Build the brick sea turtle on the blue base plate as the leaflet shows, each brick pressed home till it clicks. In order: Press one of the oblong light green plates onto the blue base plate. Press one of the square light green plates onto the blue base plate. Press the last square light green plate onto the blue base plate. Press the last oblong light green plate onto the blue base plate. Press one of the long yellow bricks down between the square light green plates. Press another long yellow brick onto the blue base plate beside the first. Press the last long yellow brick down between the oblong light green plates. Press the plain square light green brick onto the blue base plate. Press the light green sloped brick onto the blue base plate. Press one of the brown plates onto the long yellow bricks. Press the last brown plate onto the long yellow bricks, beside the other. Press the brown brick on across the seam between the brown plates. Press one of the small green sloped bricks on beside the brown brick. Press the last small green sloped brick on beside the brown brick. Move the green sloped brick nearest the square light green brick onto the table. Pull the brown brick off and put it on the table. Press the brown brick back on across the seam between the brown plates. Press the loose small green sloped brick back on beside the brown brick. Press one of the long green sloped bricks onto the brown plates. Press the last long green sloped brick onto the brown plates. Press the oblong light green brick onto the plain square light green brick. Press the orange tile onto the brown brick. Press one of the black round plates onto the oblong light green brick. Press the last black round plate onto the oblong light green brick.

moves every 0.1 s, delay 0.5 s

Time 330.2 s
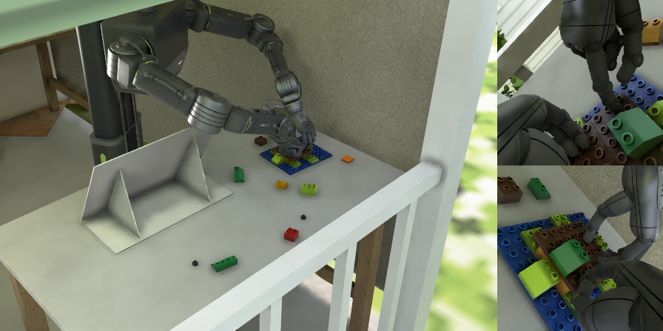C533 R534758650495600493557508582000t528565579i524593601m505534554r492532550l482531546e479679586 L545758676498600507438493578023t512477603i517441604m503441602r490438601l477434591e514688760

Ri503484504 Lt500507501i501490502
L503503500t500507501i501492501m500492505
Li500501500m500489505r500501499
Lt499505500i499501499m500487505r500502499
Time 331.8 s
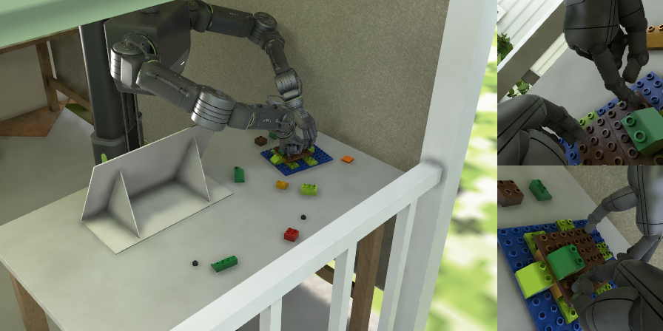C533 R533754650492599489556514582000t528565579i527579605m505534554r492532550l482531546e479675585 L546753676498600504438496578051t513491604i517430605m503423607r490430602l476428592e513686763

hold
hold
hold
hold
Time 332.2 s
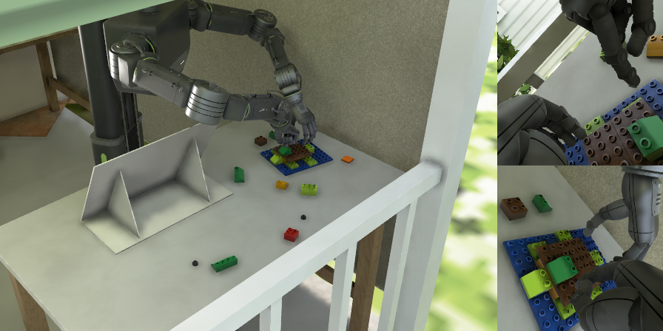C533 R529745647492599487556515582000t528565579i524587604m505534554r492532550l482531546e476669581 L546750676498600504438496578050t513492605i517430605m503428605r490429602l476427592e514684763

L498499499
hold
hold
L498500500
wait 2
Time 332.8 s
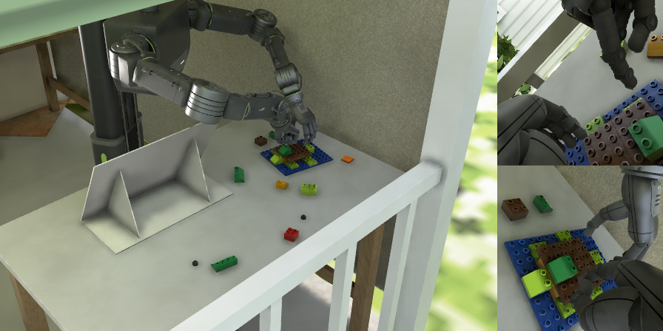C533 R529745647491599487555515582000t528565579i524592602m505534554r492532550l482531546e476669581 L546750676498600504438495578049t513492605i517430605m503429606r490429602l476427592e514684763

R497485494500501499500 L499490500
R494470486501503499500 L499481500
R490456473504507497500 L499476500
R486452461506511495500 L498478500
R484450454508515493500e447480460 L498485499
R484450452509517492500e442483463 Le502495499
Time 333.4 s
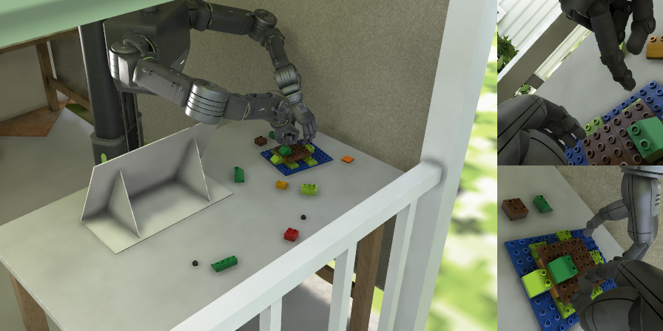C533 R529745647491599487555515582000t528565579i524592602m505534554r492532550l482531546e476668580 L545750676498600504438495578049t513492605i517430605m503429606r490429602l476427592e514684763

R484452452509518492500e438487467 L499498500
R484453453509519491500
R484454454509520489500
R484454455508521488500
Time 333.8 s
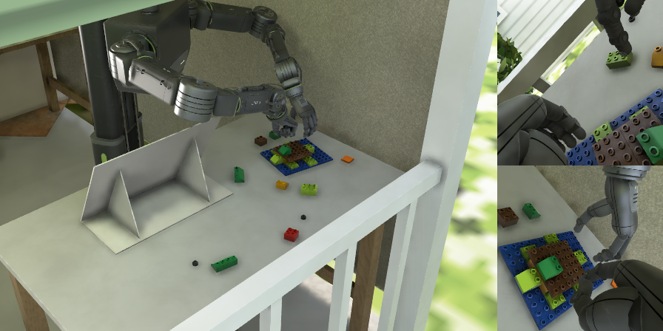C533 R526730637495600493564509577000t528565579i524592602m505534554r492532550l482531546e462661568 L545742676498600504438496578049t513492605i517430605m503429606r490429602l476427592e514681764

R483455455507522488500
R483455456506522488500
R484455456506521487500
R484455456505521487500
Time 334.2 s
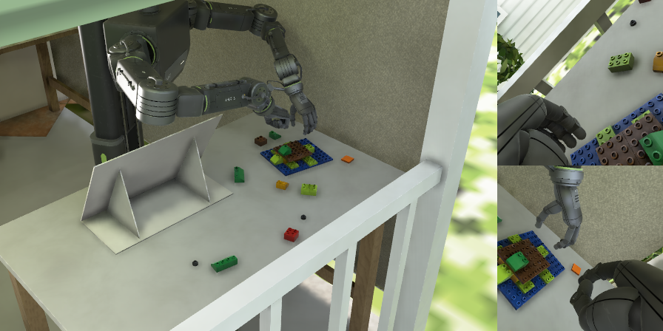C533 R521713620506600504579493561000t528565579i524592602m505534554r492532550l482531546e440658558 L545741676498600504438496578049t513492605i517430605m503429606r490429602l476427592e514680764

R484454455504520487500
R483453455502519487500
R483452454501518488500
R484452455501516489500
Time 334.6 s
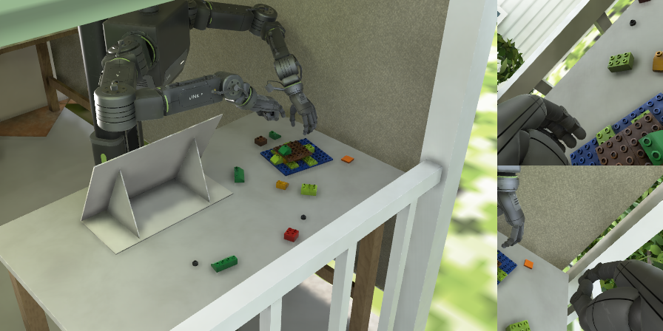C533 R516696605523597509590475536000t528565579i524592602m505534554r492532550l482531546e418659555 L545741676498600504438496578049t513492605i517430605m503429606r490429602l476427592e514680764

R487458461500512492500
R489468470500508494500
R494481483
hold
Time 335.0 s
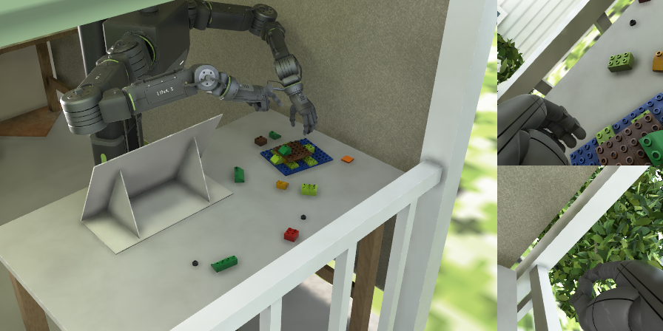C533 R511680588541591506590459513000t528565579i524592602m505534554r492532550l482531546e402662556 L545741676498600504438495578049t513492605i517430605m503429606r490429602l476427592e514680764

hold
hold
hold
hold
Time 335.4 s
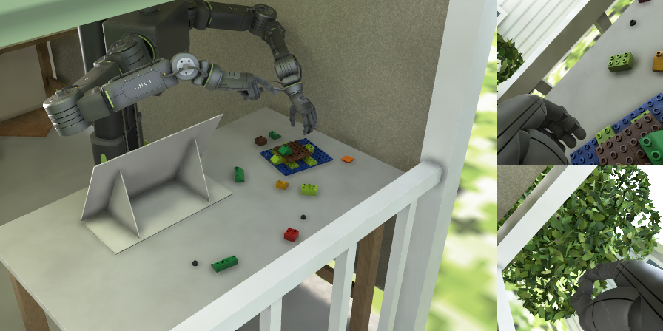C533 R507666575550587500587450500000t528565579i524592602m505534554r492532550l482531546e396664558 L545741676498600504438495578049t513492605i517430605m503429606r490429602l476427592e514680764

R498499502
L500499502
R499499502
hold
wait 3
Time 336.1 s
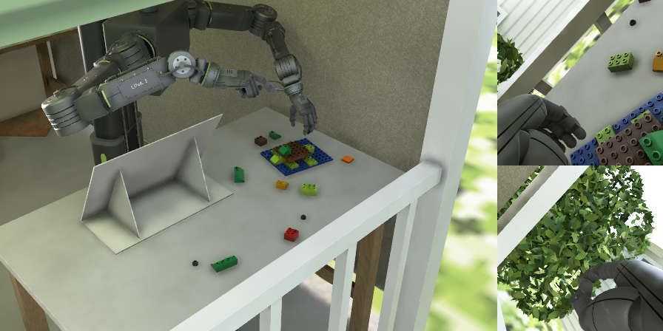C533 R507665574550587500587450500000t528565579i524592602m505534554r492532550l482531546e396664558 L545741676498600504438495578049t513492605i517430605m503429606r490429602l476427592e514680764

L495500502
L487502504498501502500e495508506
L477504507497502504500e488519514
L467504512496503505500e479529522
L460503520495503505500e471532529
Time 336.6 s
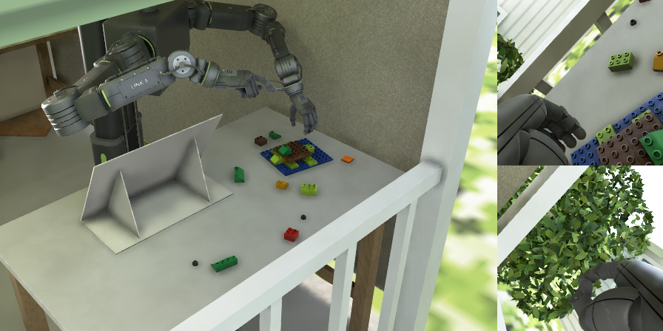C533 R507665574550587500587450500000t528565579i524592602m505534554r492532550l482531546e396664558 L546741676498600504438495578049t513492605i517430605m503429606r490429602l476427592e514680764

L457500528e463531535
L459498534498502502500e459526537
L462496537500502500500e458519536
L467494537501502498500e460512533
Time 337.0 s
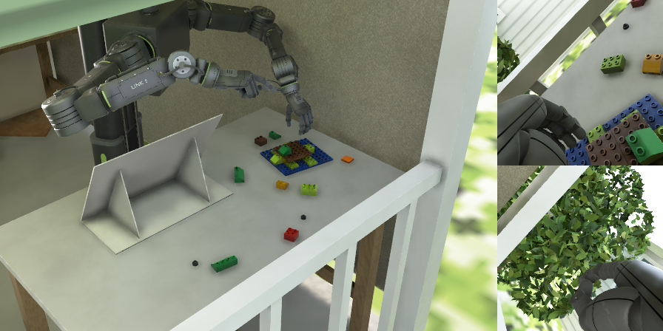C533 R507665574550587500587450500000t528565579i524592602m505534554r492532550l482531546e396664558 L539742678494600501440495580049t513492605i517430605m503429606r490429602l476427592e511685769

L472494533503502498500e467505527
R499499501 L480495526503502498500e476501519
L488496516e485500511
L494498507502501499500e494500504
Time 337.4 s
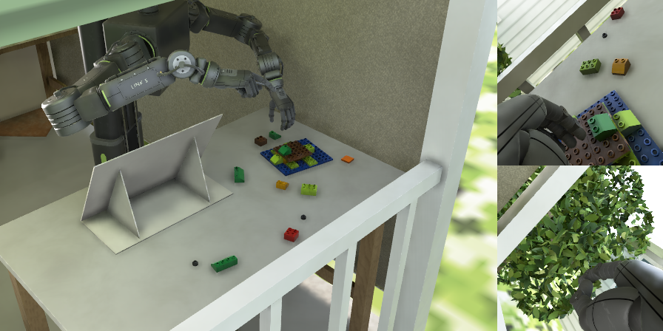C533 R507665574550587500587450500000t528565579i524592602m505534554r492532550l482531546e396664558 L526742686492600498442497581049t513492605i517430605m503429606r490429602l476427592e501693778

L497499502501500500500e499500500
Le501500499
hold
hold
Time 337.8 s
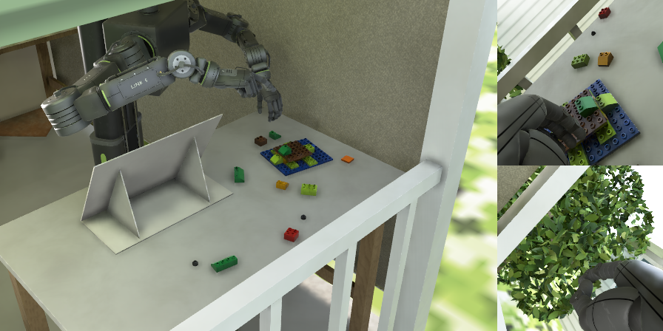C533 R507665574550587500587450500000t528565579i524592602m505534554r492532550l482531546e396664558 L517740698495600501444496583049t513492605i517430605m503429606r490429602l476427592e487696790

hold
Lt500503501i501496501m500498500r500502499
Lt500509501i501490501m501493501r500515494l502509501
Lt500515499i502485499m502487500r501534477l504529494
Lt500515498i502486498m502484499r502533462l506539475
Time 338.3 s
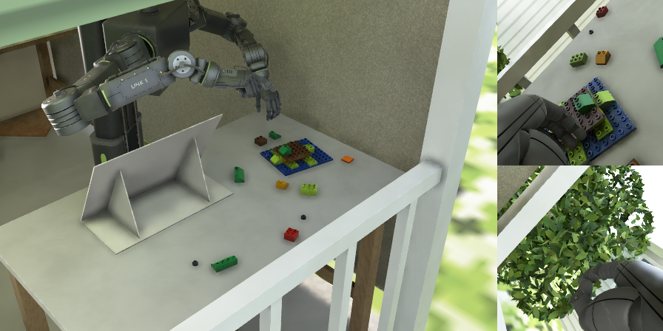C533 R507665574550587500587450500000t528565579i524592602m505534554r492532550l482531546e396663558 L516739698494600502444496582049t513492605i517430605m503429606r490429602l476427592e487696790

Lr502520462l504528462
Lr501506478l502512468
Lr500500493l500501482
Lm500499500r500500498
L499501501t500493501i500504501m500505500r500499497l500499497
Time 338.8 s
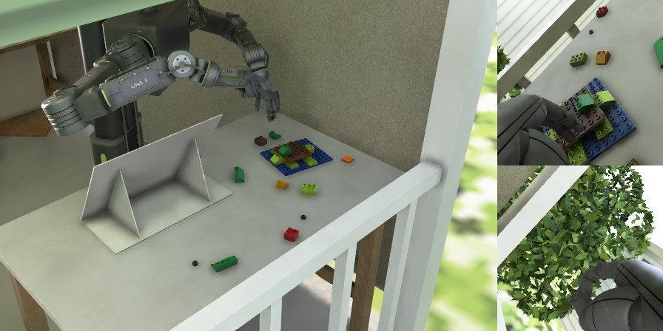C533 R507665574550587500587450500000t528565579i524592602m505534554r492532550l482531546e396664558 L516739698494600502444496582071t513503605i519417606m504420606r491455588l479448590e487696790

L497503500500499499500t500489501i500509501m500510500
L494510499500497498500t500488501i500512501m500513500
L492528498499492497500t500488500i500512500m500513500
L492543498499489496500t500490500i500511500m500511500
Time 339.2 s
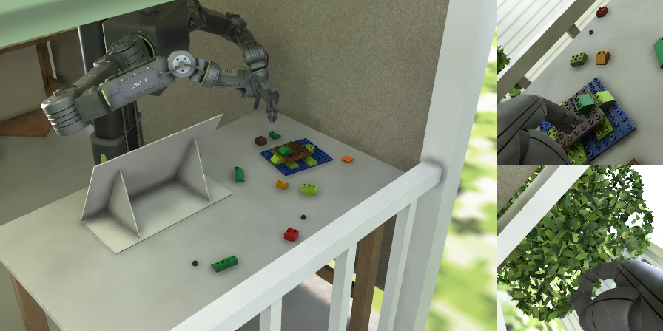C533 R507665574550587500587450500000t528565579i524592602m505534554r492532550l482531546e396664558 L516739698494600502444496582080t512510603i520411604m505411605r491467559l482468552e487696790

L493545499499489496500t500496500i500501500m500502500l500500499
L496535500499493497500t500498500i500500499m500501500
L497520500500496498500t500498500i500503500m500502500
Lt500495500i500503500r500500499
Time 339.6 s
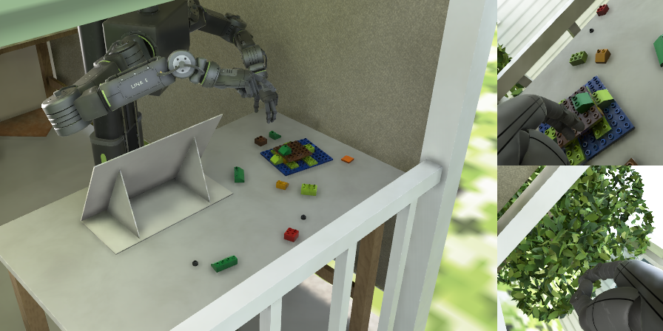C533 R507665574550587500587450500000t528565579i524592602m505534554r492532550l482531546e396663558 L515743698496600501440497580061t513497605i520423606m505424605r492466556l482467550e485698789

Lt500500499m500501500r500500499
Lt500498500i500501500m500501500
Lt500501500r500500501
L500502501i500502500r500500501
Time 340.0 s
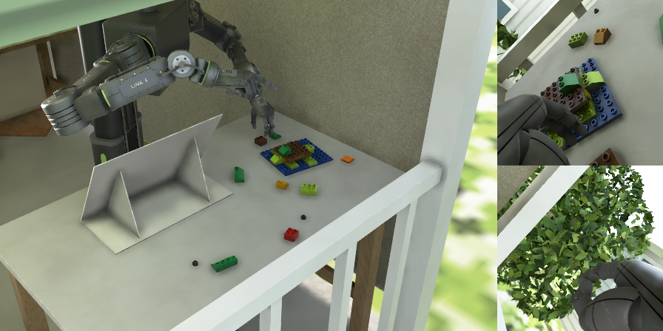C533 R507665574550587500587450500000t528565579i524592602m505534554r492532550l482531546e396663558 L513756697499600500433500574052t513492605i520427605m505428605r492466556l482467550e481704788

L501511500499501500500
L501518500499502500500
L500519500
L500514501
hold
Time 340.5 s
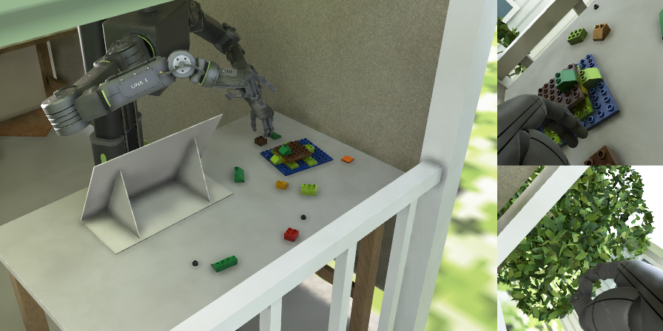C533 R507665574550587500587450500000t528565579i524592602m505534554r492532550l482531546e396663558 L513757697500600500432500573046t513490604i520430605m505431605r492466556l482467550e480706787

L499503501
hold
hold
Lt500499500i500501500m500501500
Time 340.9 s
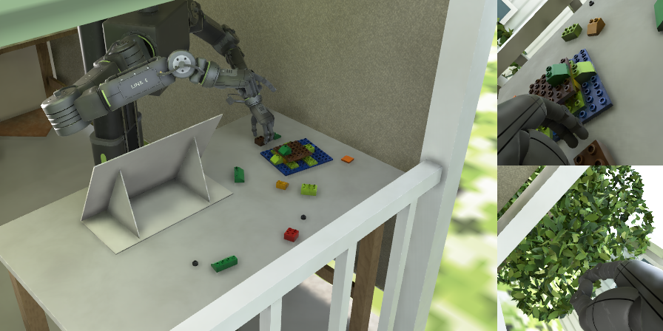C533 R507665574550587500587450500000t528565579i524592602m505534554r492532550l482531546e396663558 L514763697500600500433500575046t513490604i520431605m505431605r492466556l482467550e479707787

Lt500495500i500505500m500505500
hold
Lt500495500i500505500m500505500
Lt500496500i500505500m500505500
Lt500496500i500505500m500505500
Lt500496500i500505500m500505500
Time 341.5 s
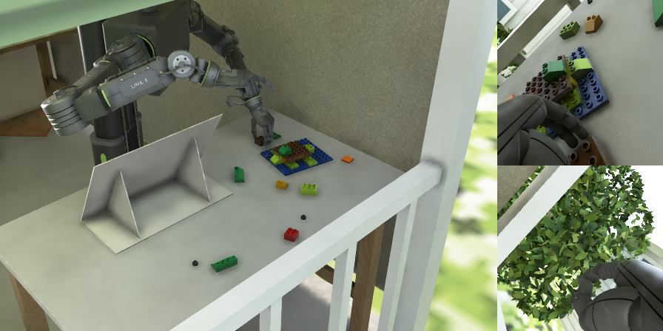C533 R507665574550587500587450500000t528565579i524592602m505534554r492532550l482531546e396663558 L514764697500600500433500575045t513490604i520432605m505431605r492466556l482467550e479708786

Lt500496500i500505500m500505500
Lt500501500i500501500m500505500
Lt500492498i499504499m500503499r500500499
Lt501480495i499509498m500507497r500500497l501500498
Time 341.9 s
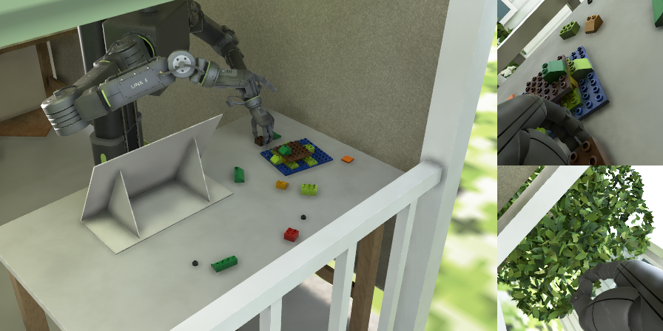C533 R507665574550587500587450500000t528565579i524592602m505534554r492532550l482531546e396663558 L514764697500600500433500575034t513485605i520438605m505437605r492466556l482467550e479708786

Lt503469490i498514496m500511495
Lt503470490m500513495
Lt503470489i498516495m499515494r500500498l501500498
Lr500500498
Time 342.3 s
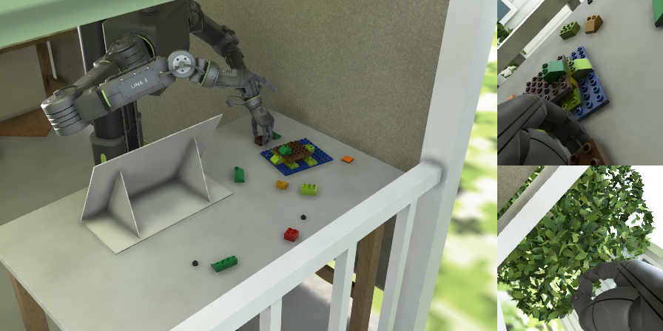C533 R507665574550587500587450500000t528565579i524592602m505534554r492532550l482531546e396663558 L514764697500600500433500575029t513484605i520442606m505442606r492466556l482467550e479708786

Lr500500498l500500498
hold
Lr500500498l500500498
L499499500
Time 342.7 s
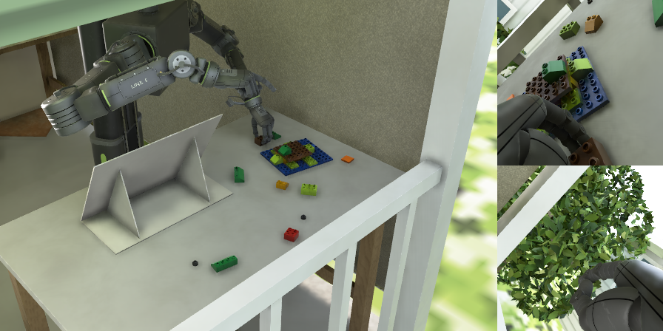C533 R507665574550587500587450500000t528565579i524592602m505534554r492532550l482531546e396663558 L514764697500600500433500575025t513480604i519442605m505442605r492466553l483467547e479708786

L500488501
L500472501500501500500r500499498l500499499
L507457495500503500500
L516450485500506500500
L529459472500509500500
L541474462500510500500
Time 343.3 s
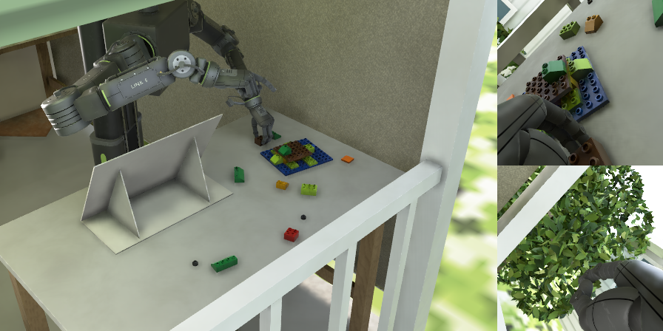C533 R507665574550587500587450500000t528565579i524592602m505534554r492532550l482531546e396664558 L514764697500600500433500575025t513480604i519442605m505442605r492467550l482467544e479708787

L548489455500510500500r500499499l500499499
L550499453500509500500
L541507461499508499500
L529512473499505499500
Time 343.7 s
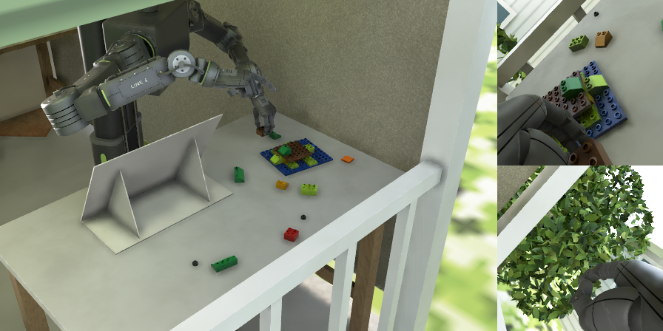C533 R507665574550587500587450500000t528565579i524592602m505534554r492532550l482531546e396663558 L517750694500600500437500577025t513480604i519442605m505442605r492466548l482466544e486705784

L516512485
L507509494
L503505499
hold
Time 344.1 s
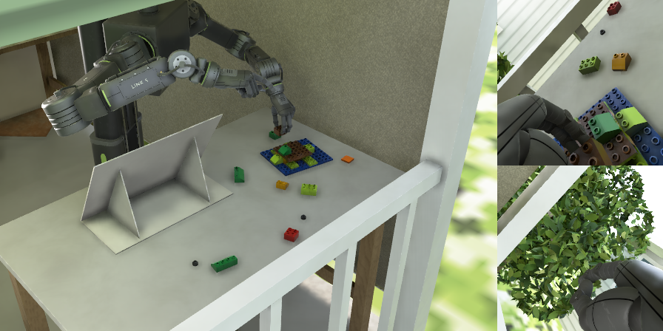C533 R507665574550587500587450500000t528565579i524592602m505534554r492532550l482531546e396663558 L532746680499600500446499584025t513480604i519442605m505442605r492465547l482465543e496707771

hold
hold
L499500500499500500500
L499501500
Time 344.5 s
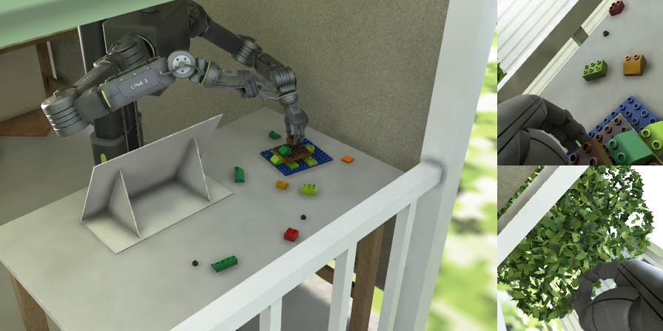C533 R507665574550587500587450500000t528565579i524592602m505534554r492532550l482531546e396664558 L540749672500600500450500586025t513480604i519442605m505442605r492465547l482465543e500709762

L499504500
L499507501
L499509501
L499509501
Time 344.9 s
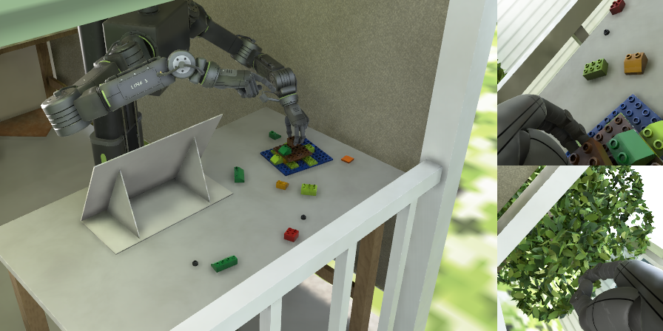C533 R507665574550587500587450500000t528565579i524592602m505534554r492532550l482531546e396664558 L540750672500600500449500586025t513480604i519442605m505442605r492465547l482465543e500710762

L499507501
L499505501
L498503501
L498502500
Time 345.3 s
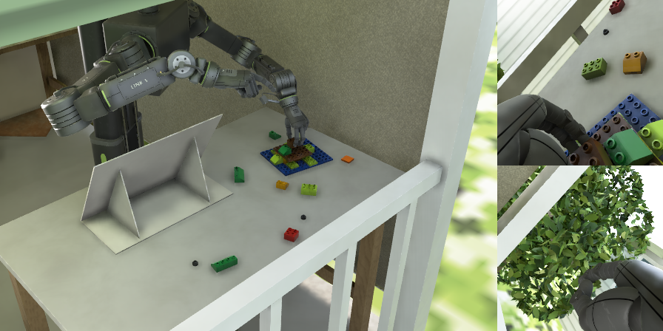C533 R507665574550587500587450500000t528565579i524592602m505534554r492532550l482531546e396664558 L540752672500600499449501586025t513480604i519442605m505442605r492465547l482465543e500710762

L498501500
L498501500
L498501501t502471489r499499499
L498501502
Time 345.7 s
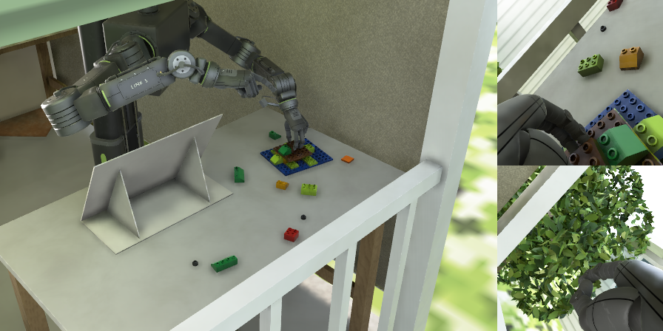C533 R507665574550587500587450500000t528565579i524592602m505534554r492532550l482531546e396664558 L540755672500600499449501586025t513480604i519442605m505442605r492465547l482465543e499711761

L499501501
L500501500
L500502500
L499503501
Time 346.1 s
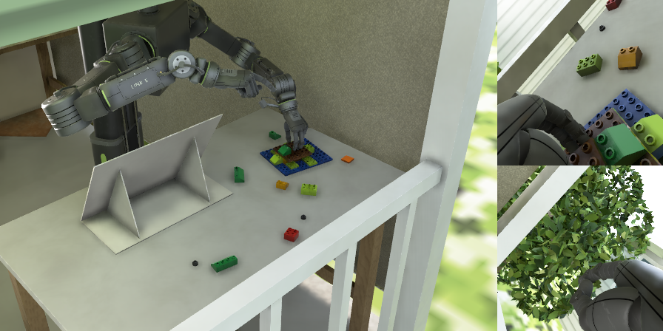C533 R507665574550587500587450500000t528565579i524592602m505534554r492532550l482531546e396664558 L540755671500600499449501586025t513480604i519442605m505442605r492465547l482465543e499711761

L499504501
L499506501
L499508501
L499509501
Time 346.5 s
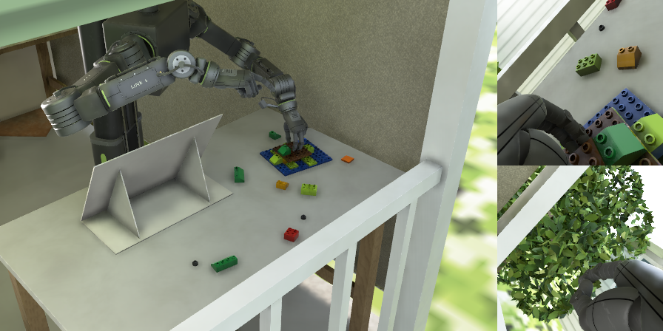C533 R507665574550587500587450500000t528565579i524592602m505534554r492532550l482531546e396664558 L540755671500600499449501586025t512480604i519442605m505442605r491464547l482465543e499712761

hold
L499507501
hold
hold
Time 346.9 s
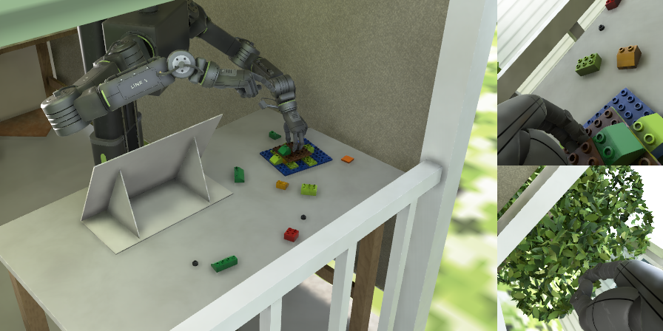C533 R507665574550586500586450500000t528565579i524592602m505534554r492532550l482531546e396663558 L540756671500600499449501586025t512481604i519442605m505442605r491464547l482465543e499712761

L499502501t501484496i500508498m500507498
L499499501500500500500t500499500i500500501m500500501
L499498501t500501500i500499500m500499500
Lt500501500i500498500m500498500
Lt500501499i500498499m500498499
L499498501t500502500i500497500m500497500
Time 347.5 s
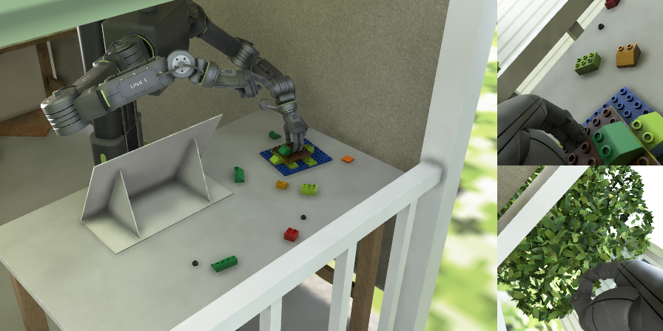C533 R507665574550587500587450500000t528565579i524592602m505534554r492532550l482531546e396663558 L540756671500600499449501586026t512481604i519443605m504442605r491464547l482465543e499712761

Lt500505500i500495500m500495500r500501503l500501503
L499495501t500503500i500497500m500496500
L498484505t500501500i500498500m501498500r500502506l500502505e504492507
L495473513500499500500t500501500i500497500m501498500r500501503l500500503e504487514
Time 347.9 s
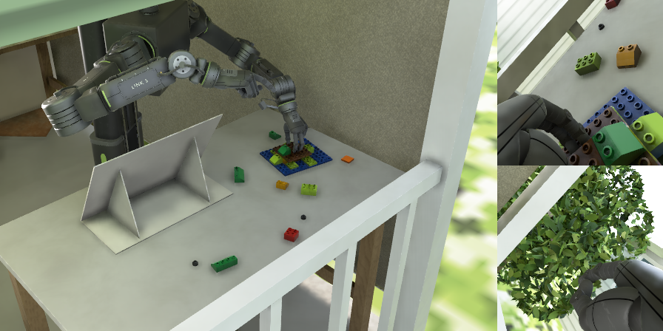C533 R507665574550587500587450500000t528565579i524592602m505534554r492532550l482531546e396664558 L540756671500600499449501586030t512483604i520441606m505440605r491464547l482465543e499712761

L489474530500496500500t500503500i500495500m501496500l500500503
L482481547500493500500r500500502l501500501
L477492560500491500500r500500503l501500501
L475500564501490500500r500500502l501500501
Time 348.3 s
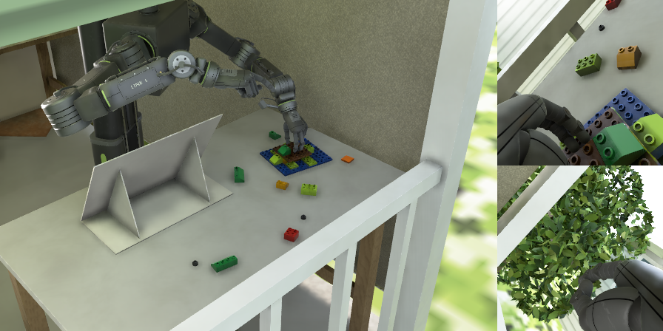C533 R507665574550587500587450500000t528565579i524592602m505534554r492532550l482531546e396664558 L539755671500600499449501586038t512487604i520436605m505436605r491465549l481466545e499712761

L475509564501490501500r500500502l500500501
L477517558501490501500
L483524542501493501500
L490527524501495501500
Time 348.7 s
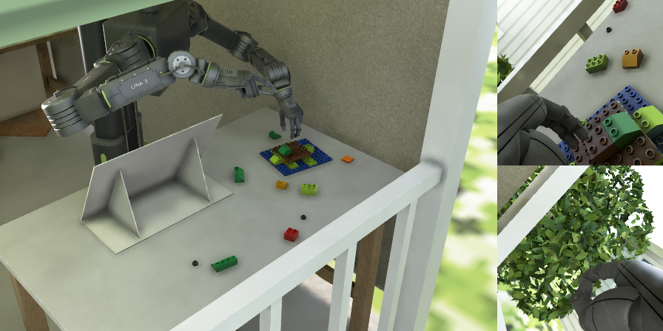C533 R507665574550587500587450500000t528565579i524592602m505534554r492532550l482531546e396664558 L534747685501600499443502582045t512489604i520432605m506432605r491466554l482467548e494706776

L495521510
hold
hold
hold
